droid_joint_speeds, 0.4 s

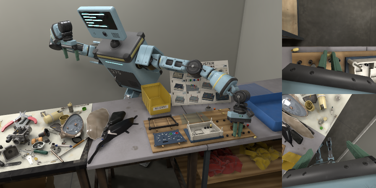R joints 149 40 -71 108 -57 115 -100, 393 -179 376, 0 0 -100, 0 -100 0, 110. L joints 69 95 -89 31 -20 61 -48, 214 896 33, 34 9 -93, 54 -84 11, 14. Torso joints 327. Base. Camera 1243 1065 792, -70 -55 -46, -59 81 -7

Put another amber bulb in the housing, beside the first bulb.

[-0.01, 0.00, 0.00, 0.00, -0.01, -0.01, 0.00, 0.00, 0.31, 0.50, -0.14, 0.67, -0.24, 0.01, -0.66, 0.93, 0.003, 0.000, 0.000, 0.000]
